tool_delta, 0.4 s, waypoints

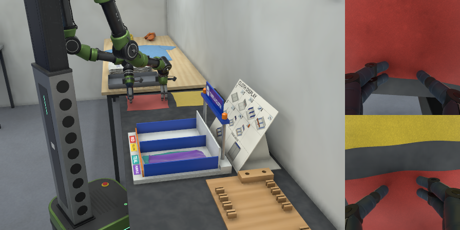R -73 767 2007, 0 100 -2, 15 -2 -99, 47, tips 0 -33 145, 12 31 147, -12 31 147. L -276 767 1979, 0 100 1, 14 1 -99, 47, tips 0 33 145, 12 -32 147, -12 -31 147. Base. Camera 795, -1 41 91, 100 2 0

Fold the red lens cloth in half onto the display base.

R500501511501500501501t500500500i500500500m500500500 L501500512500500500501t500500500i500500500m500500500 B500500500
